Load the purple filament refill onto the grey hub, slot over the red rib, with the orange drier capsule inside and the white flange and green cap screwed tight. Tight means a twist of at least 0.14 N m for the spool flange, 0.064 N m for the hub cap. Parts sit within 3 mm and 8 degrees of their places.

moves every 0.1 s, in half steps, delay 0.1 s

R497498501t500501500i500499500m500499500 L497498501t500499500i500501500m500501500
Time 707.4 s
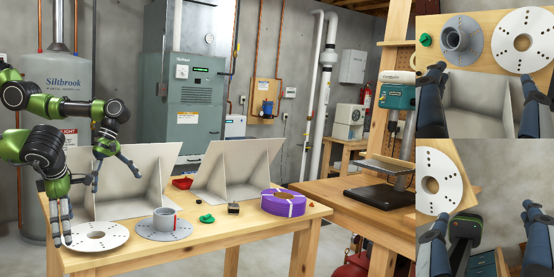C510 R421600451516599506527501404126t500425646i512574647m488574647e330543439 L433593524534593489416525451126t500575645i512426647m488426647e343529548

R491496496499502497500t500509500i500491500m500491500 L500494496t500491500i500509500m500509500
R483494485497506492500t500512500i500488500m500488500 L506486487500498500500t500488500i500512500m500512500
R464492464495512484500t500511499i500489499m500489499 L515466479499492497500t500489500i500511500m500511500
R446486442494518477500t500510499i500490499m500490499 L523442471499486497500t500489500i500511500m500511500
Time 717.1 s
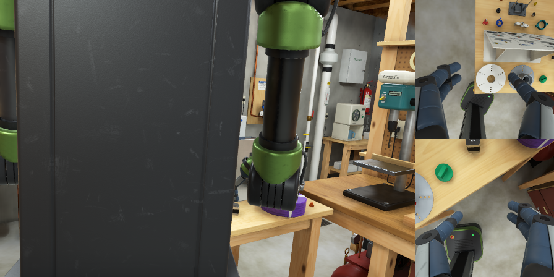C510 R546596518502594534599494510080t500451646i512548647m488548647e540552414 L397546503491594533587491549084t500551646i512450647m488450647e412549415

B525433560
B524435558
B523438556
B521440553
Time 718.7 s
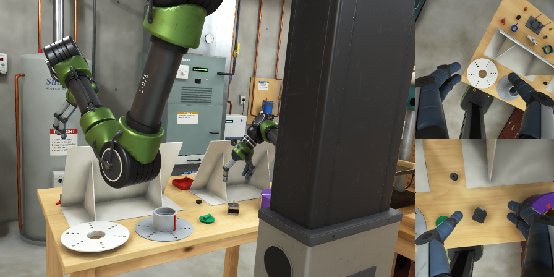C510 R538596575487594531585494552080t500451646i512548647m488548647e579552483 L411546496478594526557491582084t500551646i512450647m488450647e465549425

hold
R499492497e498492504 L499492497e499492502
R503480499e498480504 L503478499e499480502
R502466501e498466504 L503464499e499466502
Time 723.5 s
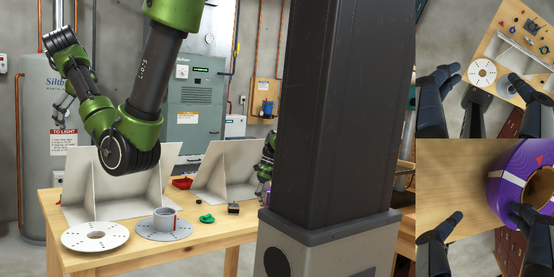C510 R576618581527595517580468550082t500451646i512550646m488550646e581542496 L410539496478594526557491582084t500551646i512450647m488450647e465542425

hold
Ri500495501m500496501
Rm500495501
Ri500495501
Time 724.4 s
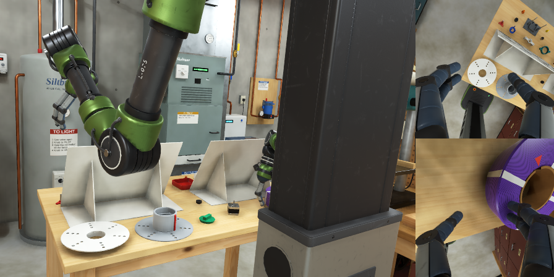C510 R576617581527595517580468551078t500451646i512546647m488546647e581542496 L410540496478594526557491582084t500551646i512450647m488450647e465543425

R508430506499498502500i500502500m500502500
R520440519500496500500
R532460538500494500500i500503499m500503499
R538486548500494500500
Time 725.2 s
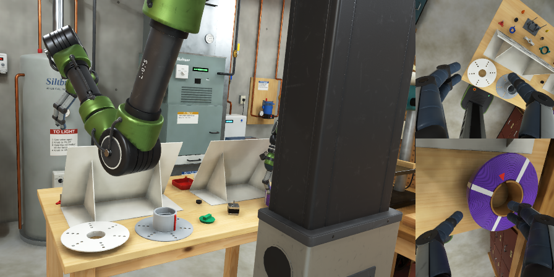C510 R584609591525595518578469555080t500451646i512548647m488548646e583538504 L410539496478594526557491582084t500551646i512450647m488450647e465543425

R503554499
R499544497
R499530497
hold
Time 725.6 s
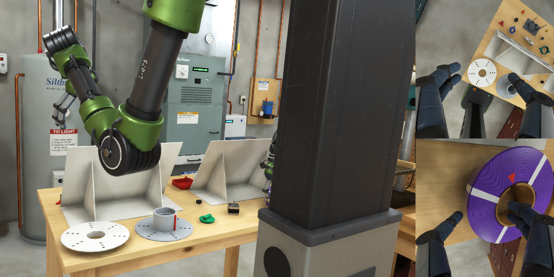C510 R585618592525595518578469555080t500451646i512548647m488548646e584537508 L410539496478594526557491582084t500551646i512450647m488450647e465543425

R501506498
hold
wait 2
Rt500505500i500495500m500495500
hold
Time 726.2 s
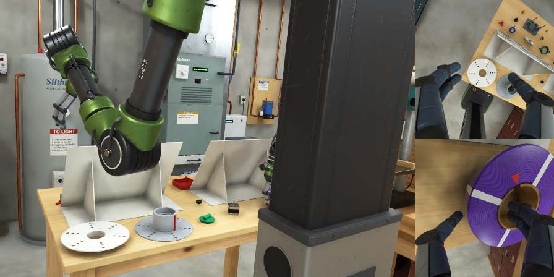C510 R585620592525595518578469555080t500451646i512548647m488548646e584536508 L410539496478594526557491582084t500551646i512450647m488450647e465543425

Rt500505500i500495500m500495500
Rt500505500i500495500m500495500
Rt500505500i500495500m500495500
Rt500505500i500495500m500495500
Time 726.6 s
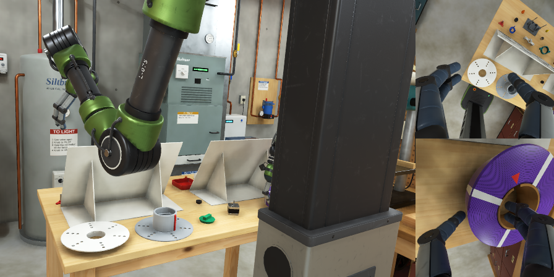C510 R585620592525595518578469555068t500457646i512542647m488542646e584536508 L410539496478594526557491582084t500551646i512450647m488450647e465543425

Rt500505500i500495500m500495500
Rt500505500i500495500m500495500
Rt500500499i500495500m500495500
Rt500499500i500495500m500495500
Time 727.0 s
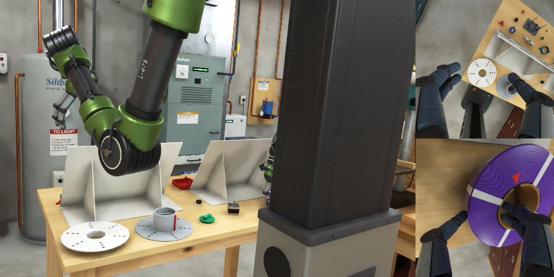C510 R585620592525595518578469555058t500462646i512537647m488537646e584536508 L410539496478594526557491582084t500551646i512450647m488450647e465543425

Ri500495500m500495500
Ri500495500m500495500
Rt500505499i500497499m500497499
Rt500517497i500490498m500490498
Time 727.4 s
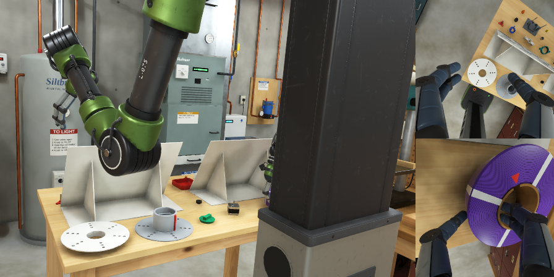C510 R585620592525595518578469555055t500460646i512532647m488532647e584536508 L410539496478594526557491582084t500551646i512450647m488450647e465543425

Rt500526493i500482495m500483495
Rt500528492i500479494m500480494
R501494498t500528492i500477494m500478494
R501488498
R499476497m500478494
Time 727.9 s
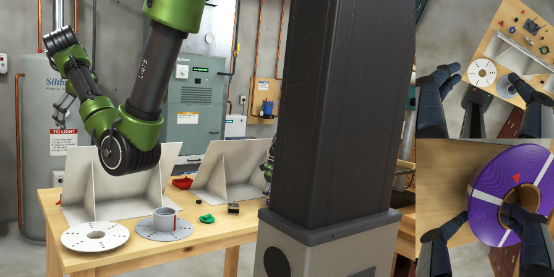C510 R585620592525595518578469555050t500464645i512531646m488531646e584536509 L410539496478594526557491582084t500551646i512450647m488450647e465543425

R500462496502498501500
R497448487504492502500
R496436476508484502500
R495436457513470502500
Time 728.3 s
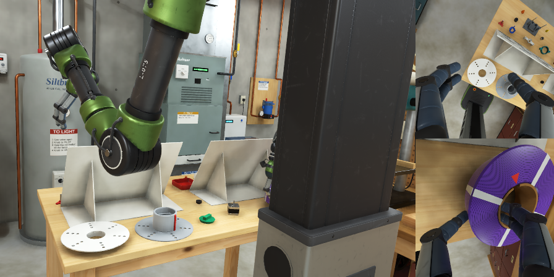C510 R585615591522596518577471557050t500464644i512532647m488532647e584537507 L410539497478594526557491582084t500551646i512450647m488450647e465543425

R492436436517458502500
R491446424520448501500
R488458420520442501500
R485470423521438499500
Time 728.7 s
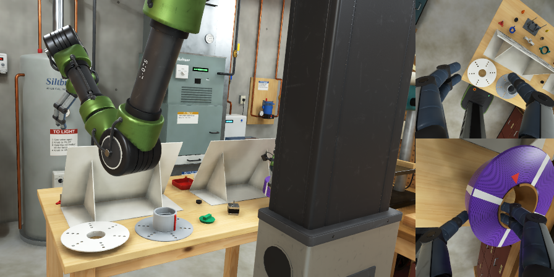C510 R583606582513594531562468571050t500464644i512532647m488532647e584543493 L410539496478594526557491582084t500551646i512450647m488450647e465543425

R483480427520436496500
R482484433521436495500
R480486437520438492500
R478486442519438489500
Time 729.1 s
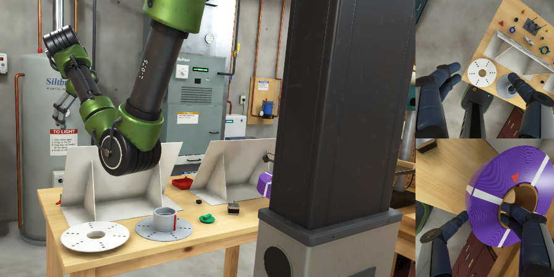C510 R580603570499591542533460586050t500464644i512532647m488532647e584547477 L410539496478594526557491582084t500551646i512450647m488450647e465543425

R475488447517436488500
R472488457515436487500
R470488462511436487500
R466486470509436487500
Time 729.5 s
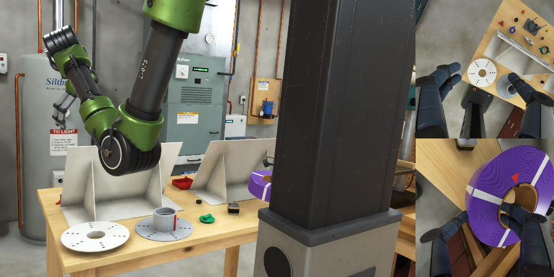C510 R576602562488588546497453588050t500464644i512532647m488532647e583548466 L410539496478594526557491582084t500551646i512450647m488450647e465543425

R463486475508436488500
R461488480506436487500
R457488483505436489500
R453488486505436489500
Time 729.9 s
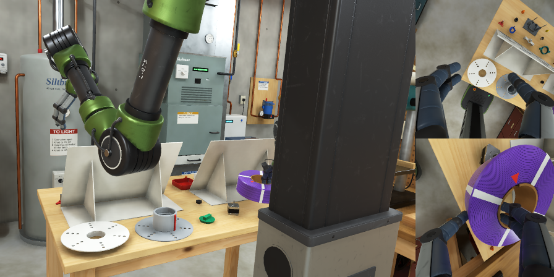C510 R569601559478588541462453580050t500464644i512532647m488532647e583548463 L410540496478594526557491582084t500551646i512450647m488450647e465543425

R448486488504436491500
R443486489504436493500
R438486489503436495500
R430486488502436496500t500526493i500477492m500477493
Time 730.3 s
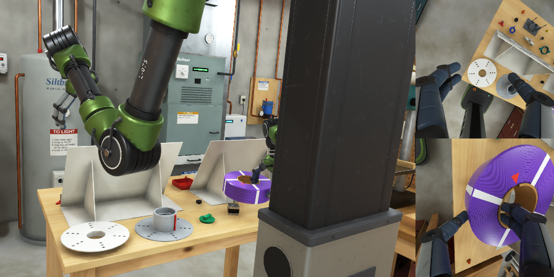C510 R560600557470590531432457559050t500464644i512532647m488532647e583548465 L410539496478594526557491582084t500551646i512450647m488450647e465543425

R423486484501436498500
R414486479500434500500
R407486476497434501500
R399484474497434501500
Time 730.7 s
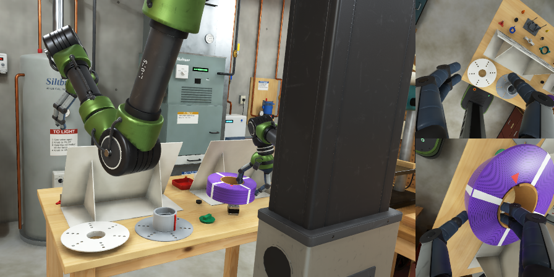C510 R546599554464592517413460530050t500464644i512531647m488531647e581548468 L410540496478594526557491582084t500551646i512450647m488450647e465543425

R392484471497436501500
R385482467499436502500
R381482465499434502500
R377480463499434502500
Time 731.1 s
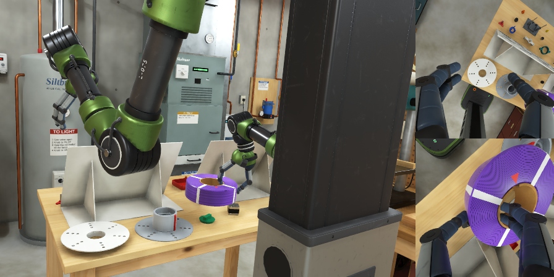C510 R528598549463593501407463497050t500464644i512531647m488531647e577547473 L410540496478594526557491582084t500551646i512450647m488450647e465543425

R377480463499434502500
R377482465501436503500
R378484466501436503500
R385490470500438504500
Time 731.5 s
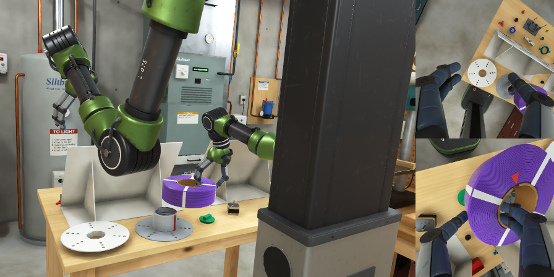C510 R507596543467594487415465462050t500464644i512531647m488531647e569546479 L410540496478594526557491582084t500551646i512450647m488450647e465543425

R395500472500442504500
R415508478500452504500
R440512481500466504500
R467508490499480506500
